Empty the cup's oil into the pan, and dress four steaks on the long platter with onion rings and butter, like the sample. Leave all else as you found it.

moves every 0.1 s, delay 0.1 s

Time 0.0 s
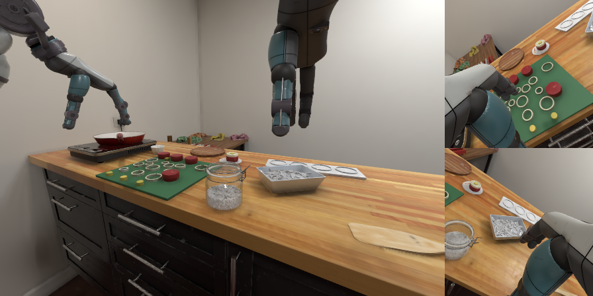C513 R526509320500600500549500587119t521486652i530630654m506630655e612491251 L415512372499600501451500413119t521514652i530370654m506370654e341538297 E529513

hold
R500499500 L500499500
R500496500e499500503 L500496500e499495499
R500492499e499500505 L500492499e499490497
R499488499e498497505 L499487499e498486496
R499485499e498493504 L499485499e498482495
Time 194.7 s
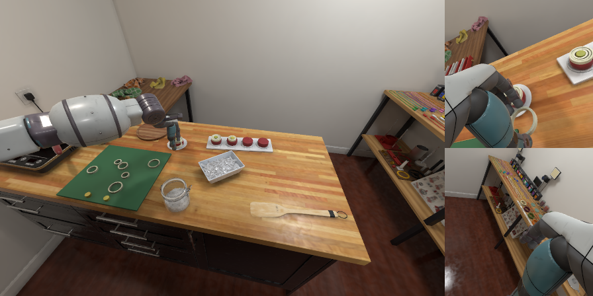C541 R659558286500600499584500554119t521486652i530630654m506630655e663551169 L445635409506599491504490401048t521477653i530407654m506411654e359563310 E512541

L556500522499507499500e540505534
L556500522499507498500e542506532
L555499523499506498500e543505530
L555500522499506498500e545505529
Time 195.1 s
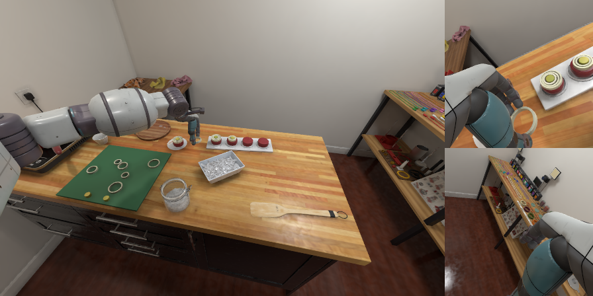C541 R659558286500600500584500554119t521486652i530630654m506630655e663551169 L468634418506599487494488401048t521477653i530407654m506411654e375565324 E512541

L556500522499507498500e548505527
L556500522499507498500e550504525
L556499522499507498500e552503523
L555501522499506499500e553504521
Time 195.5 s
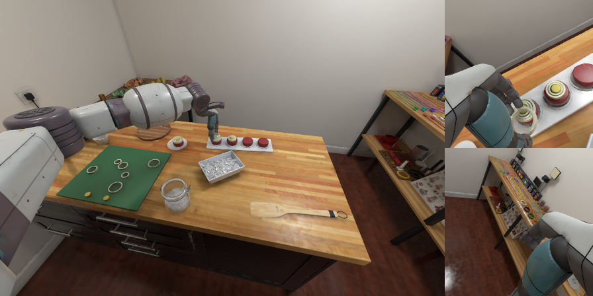C541 R659558286500600500584500554119t521486652i530630654m506630655e663551169 L490634428507598484485485402048t521477653i530407654m506411654e395567335 E512541

L547504519500505499500e548505517
L535510514500504499500e537506511
L519514508
L507514503
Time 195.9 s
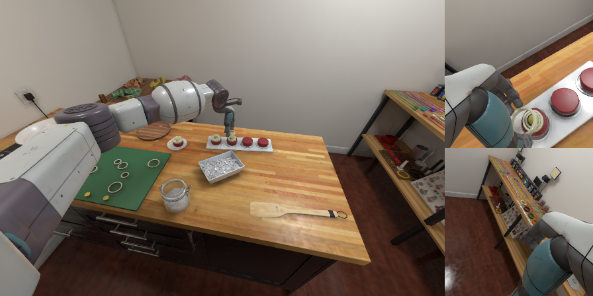C541 R659558286500600499584500554119t521486652i530630654m506630655e662551169 L509636435507598481477483404048t521477653i530407654m506411654e414569342 E512541

L500510501
hold
hold
hold
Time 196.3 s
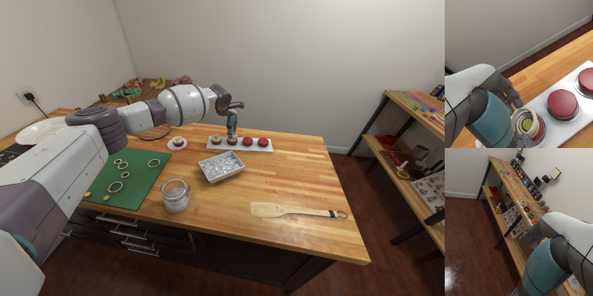C541 R659558286500600500584500554119t521486652i530630654m506630655e663551169 L511640436508598482476484404048t521477653i530407654m506411654e417571343 E512541

L500502500500501500500
L499504500
L499504499
L499504499
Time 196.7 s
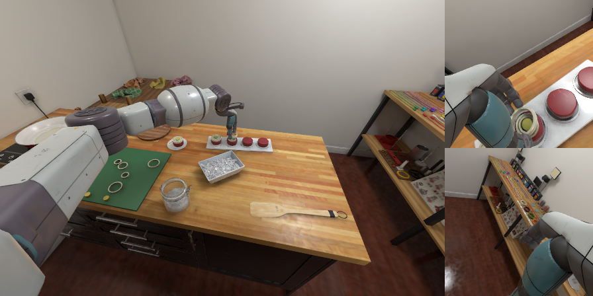C541 R659558286500600500584500554119t521486652i530630654m506630655e663551169 L511641436507598482476484404048t521477653i530407654m506411654e417571342 E512541

L500502498
L500501498
L501500498
L502500499
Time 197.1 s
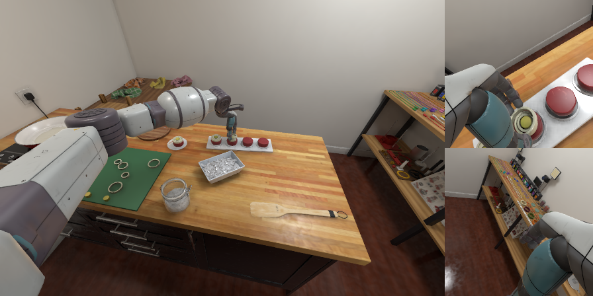C541 R659558286500600500584500554119t521486652i530630654m506630655e663551169 L511642435507598482475484404048t521477653i530407654m506411654e416572342 E512541

L502501498502500501500
L501501497504500502500
L500502496506500502500
L500502497507500503500
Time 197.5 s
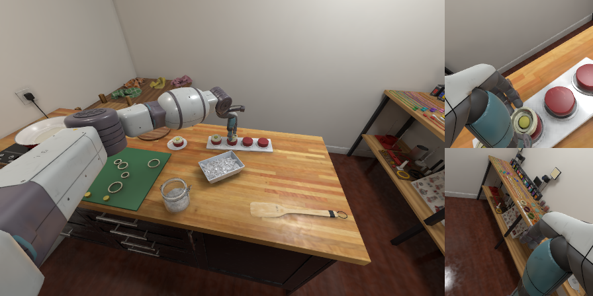C541 R659558286500600500584500554119t521486652i530630654m506630655e663551169 L512642434506599484476486404048t521477653i530407654m506411654e415572342 E512541

L501502497507500503500
L502501497507500503500
L502502497506500503500
L502503497505500502500
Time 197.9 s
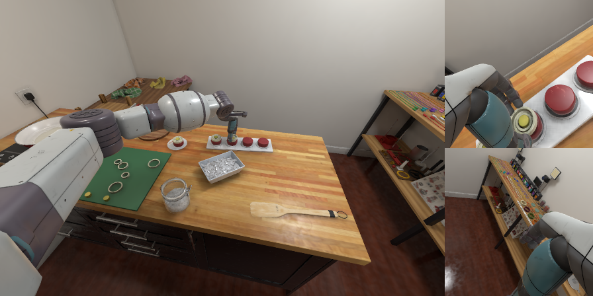C541 R659558286500600500584500554119t521486652i530630654m506630655e663551169 L512643434502600495476496403048t521477653i530407654m506411654e413572341 E512541

L500503500504500501500
L499502502502500501500
L498501503
L499501502
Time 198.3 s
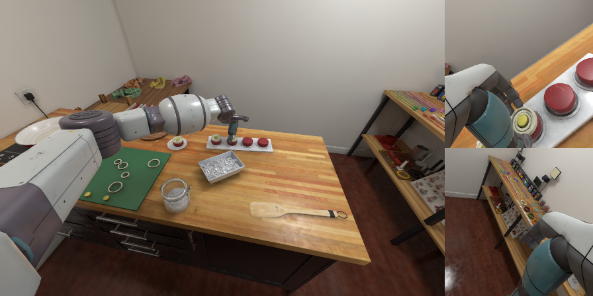C541 R659558286500600500584500554119t521486652i530630654m506630655e663551169 L512644434500600500476500403048t521477653i530407654m506411654e413573341 E512541

L499501501
hold
hold
hold
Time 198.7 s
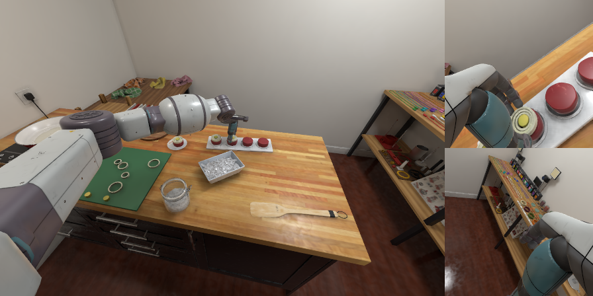C541 R659558286500600500584500554119t521486652i530630654m506630655e663551169 L512644434500600500476500403048t521477653i530407654m506411654e413573341 E512541

Lt501496500i500502500m500501500
L500501500t500499500i500501500
Lt500501500i500499500m500499500
hold
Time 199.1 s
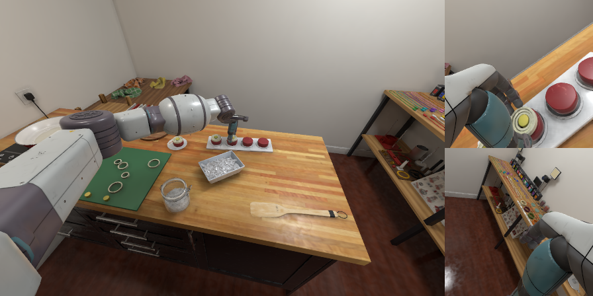C541 R659558286500600500584500554119t521486652i530630654m506630655e663551169 L512644434500600500476500403048t522477653i530407654m506411654e413573341 E512541

Lt500501500i500499500m500499500
L500498500t500501500i500499500m500498500
L500491500t500503500i500497500m500497500e498493501
L500482500t500503500i500497500m500497500e497489502
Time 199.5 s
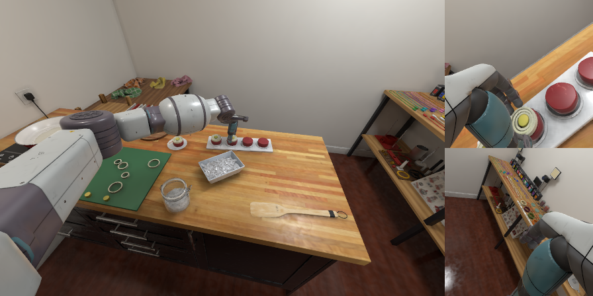C541 R659558286500600500584500554119t521486652i530630654m506630655e663551169 L512644434500600500476500403051t521478653i530405654m506410654e413573341 E512541

L500478500m500495500e497488502
L500481500e498490501
L500488500i500501500m500497500
hold
